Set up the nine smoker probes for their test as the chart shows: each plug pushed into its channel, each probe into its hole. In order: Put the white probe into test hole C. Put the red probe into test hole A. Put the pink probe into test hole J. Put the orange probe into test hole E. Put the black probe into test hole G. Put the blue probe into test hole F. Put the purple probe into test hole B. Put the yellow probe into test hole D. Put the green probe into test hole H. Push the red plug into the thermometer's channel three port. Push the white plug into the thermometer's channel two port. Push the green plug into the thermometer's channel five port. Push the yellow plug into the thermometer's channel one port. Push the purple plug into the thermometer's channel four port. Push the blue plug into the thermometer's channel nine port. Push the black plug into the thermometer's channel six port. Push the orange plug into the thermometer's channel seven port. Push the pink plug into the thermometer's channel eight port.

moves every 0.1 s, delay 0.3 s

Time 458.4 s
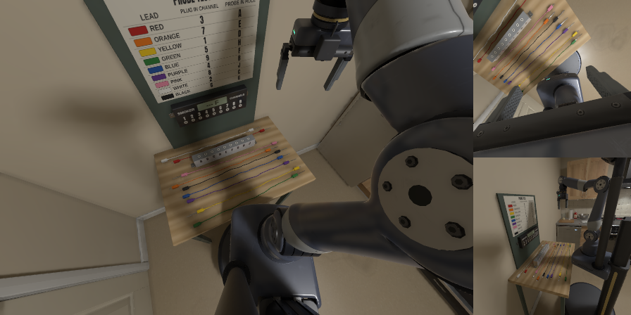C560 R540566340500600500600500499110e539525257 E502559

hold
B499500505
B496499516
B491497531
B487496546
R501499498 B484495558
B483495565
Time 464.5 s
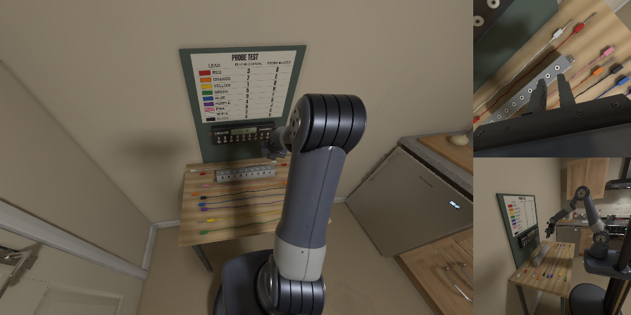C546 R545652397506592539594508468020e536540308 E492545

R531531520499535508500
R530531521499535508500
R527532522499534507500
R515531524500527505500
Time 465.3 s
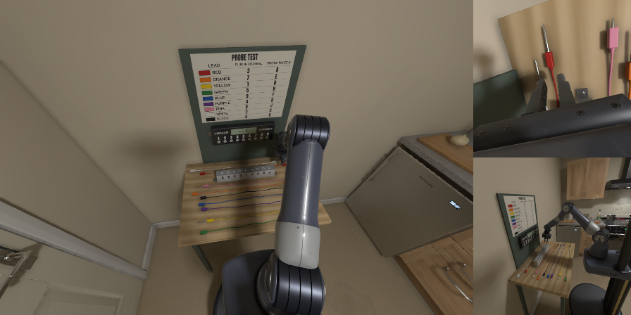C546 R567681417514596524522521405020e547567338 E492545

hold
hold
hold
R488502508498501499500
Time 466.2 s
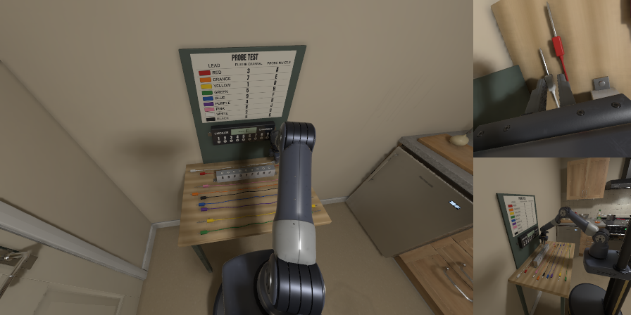C546 R561685423516597520516518403020e543576344 E492545

hold
hold
R500500499
hold
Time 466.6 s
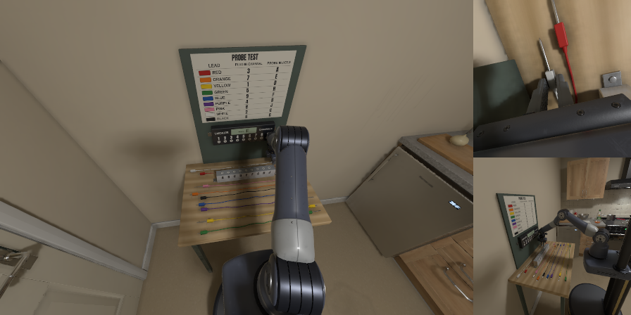C546 R558690425516597518515515402014e542581347 E492545

hold
R503490493503498507500
R506480485506496514500
R509475475509497521500
R508478467511499526500
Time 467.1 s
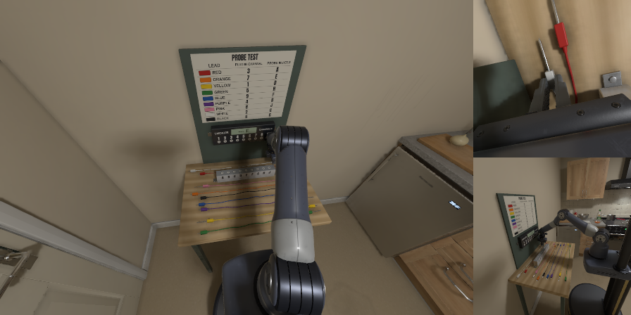C546 R558690425515597518516516403012e542581347 E492545

R505476461510505529500
R500473458506511531500
R490470460501516532500
R480468464497518532500
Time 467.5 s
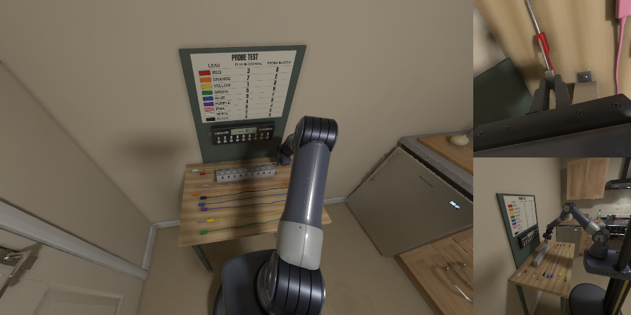C546 R561680414484593532509534406012e552568337 E492545

R467468472496518532500
R456468479497518532500
R448469487499517530500
R443471493502516527500
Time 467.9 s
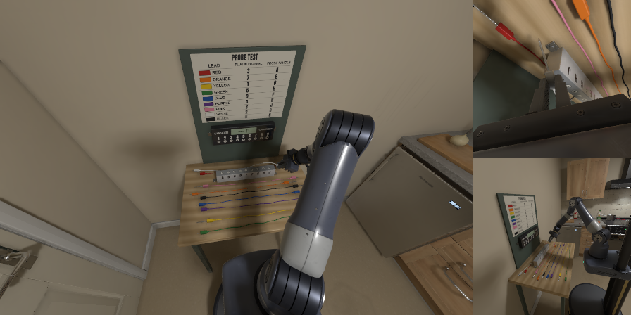C546 R557669399456580540475532409012e560557325 E492545

R440475498505515523500
R440479502507515520500
R440484504508515517500
R442489504509515515500
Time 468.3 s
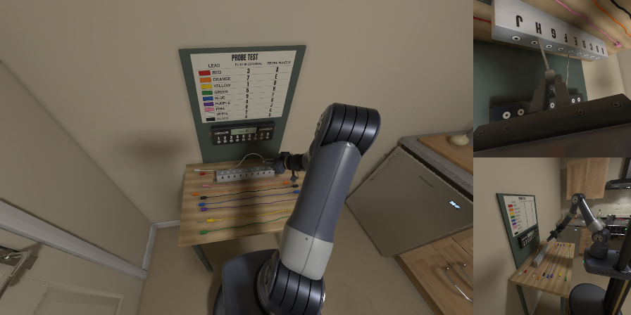C546 R533655393437554556439510421012e555550319 E492545

R446497502509515513500
R453506501509514511500
R470516500507511507500
R486521500505507504500
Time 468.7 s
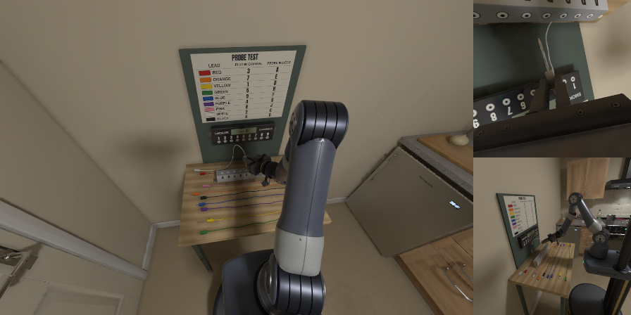C546 R510649395440535572423503436012e541549322 E492545

R495514499
R499505499
hold
hold
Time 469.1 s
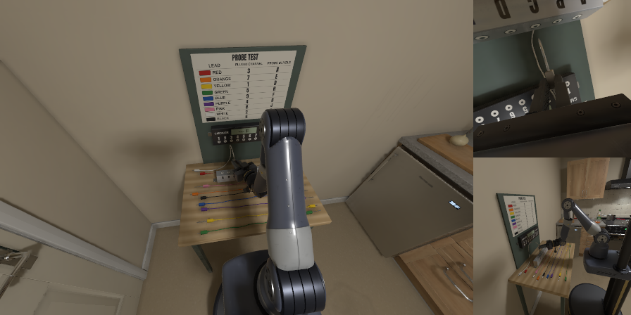C546 R496656395450520584414500449012e527559332 E492545

hold
hold
hold
hold
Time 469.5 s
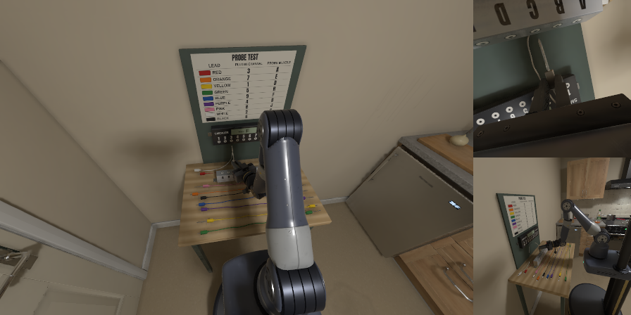C546 R496657395450520585414500449012e526561334 E492545

hold
R501501499
R502503499
R502506499
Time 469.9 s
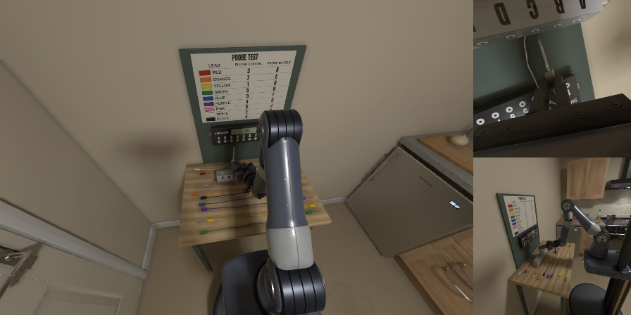C546 R496657395450520584414500449012e526561334 E492545

R501509499
R500507499
hold
hold
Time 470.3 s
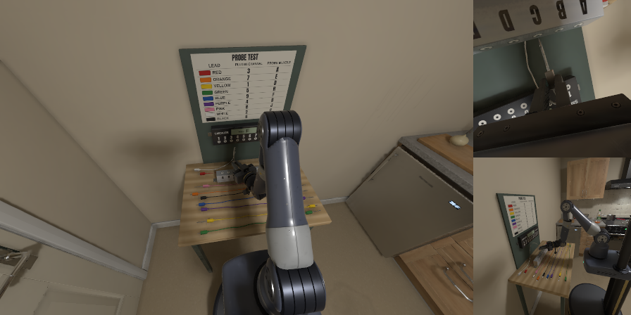C546 R496658395450520584414500449012e526562335 E492545

hold
R500508500
R500518500
R500523500
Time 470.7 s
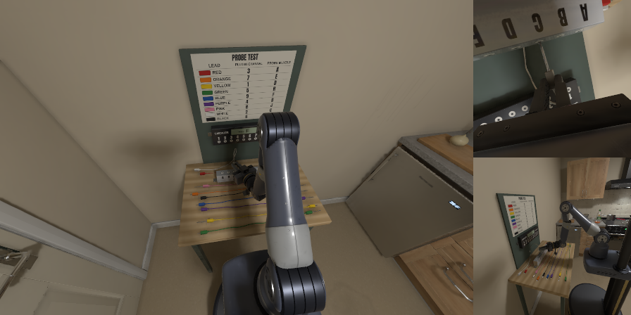C546 R496660394450520584414500449012e526564336 E492545

R501523499
R501521499
R500521500
R500515500
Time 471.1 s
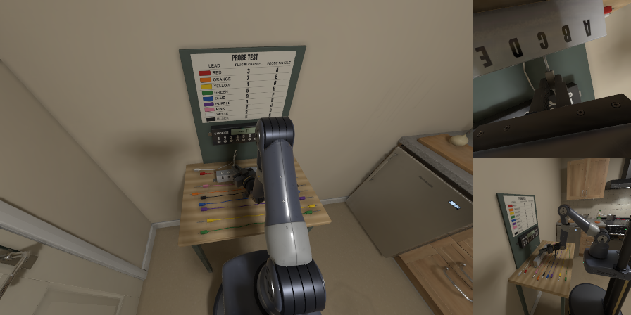C546 R496666395450517585414500449012e526570341 E492545

R500511500
R500507500498500499500
hold
R500502500
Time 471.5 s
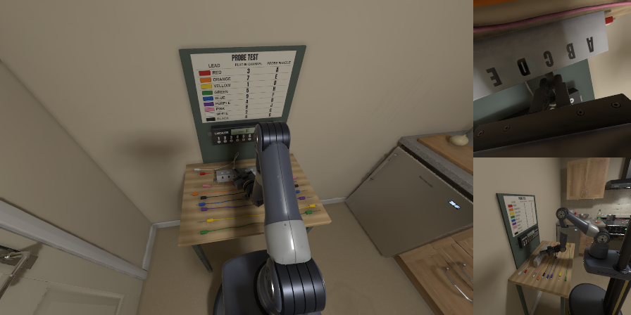C546 R496672395450518585414500449012e525576345 E492545

R500499500
hold
hold
R500498499499500499510
R500498499499500499506
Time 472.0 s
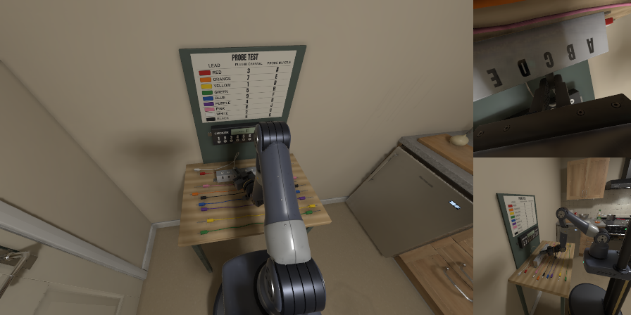C546 R496672394450519585414500449012e525576344 E492545

hold
R501500499
R502498499
R505488494499499500500
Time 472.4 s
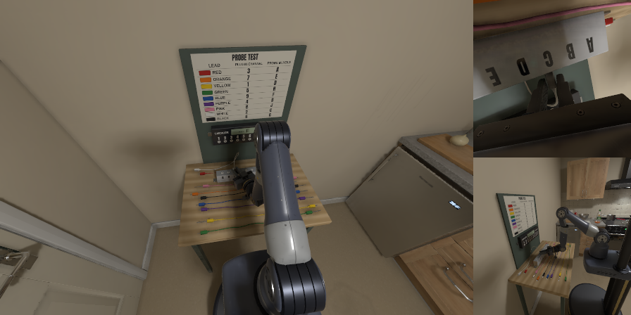C546 R496671394450519585414500449018e525575344 E492545

R509476488499496500500
R516468487497490499500
R522465489495484497506
R527469491494480494500
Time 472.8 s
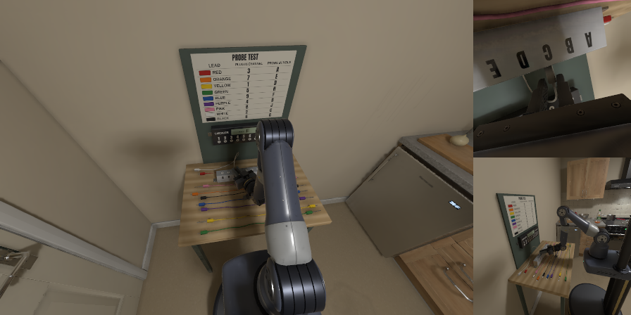C546 R497668393449520584415500448018e527572342 E492545

R530477493494479492500
R533483496495479489500
R536487497495478487500
R541492499496477484500
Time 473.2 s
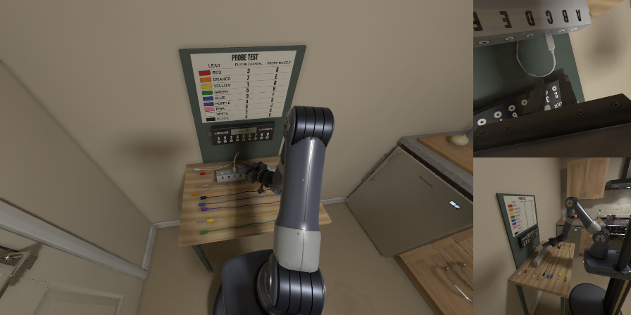C546 R505656389435527571427499432024e541556330 E492545

R547496502497476480500
R550501506498476476500
R552506509499478474500
R550512514500480472500
